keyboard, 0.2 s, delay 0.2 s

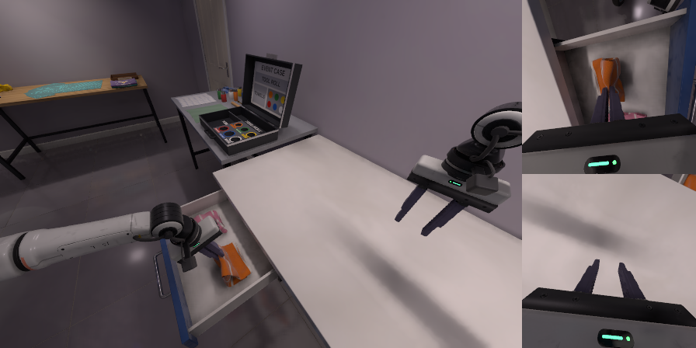R 382 374 256, 0 100 0, -70 0 71, 46. L -139 568 268, 25 95 16, -80 30 -52, 4. Base. Head 0 40. Camera 1376, 0 64 77, 100 0 0

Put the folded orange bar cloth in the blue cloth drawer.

L> a9 f11 s6 k1 j1 x4
